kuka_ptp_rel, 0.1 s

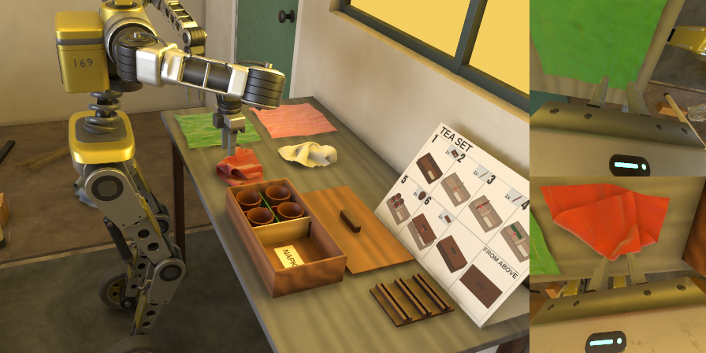R joints 88 40 -113 129 -107 73 83, 297 -124 93, 0 0 -100, 16 -99 0, 32. L joints 92 67 -118 138 71 -72 -15, 276 234 102, 0 0 -100, -100 -2 0, 32. Torso joints 436. Base. Camera -58 -1337 803, 31 79 -53, 94 -32 7

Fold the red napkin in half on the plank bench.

R: PTP_REL {A1 0.45, A2 0.69, A3 -0.22, A4 -0.37, A5 0.44, A6 -0.28, A7 -4.49}
L: PTP_REL {A1 -0.28, A2 -2.48, A3 0.81, A4 -1.26, A5 0.76, A6 0.00, A7 1.11}
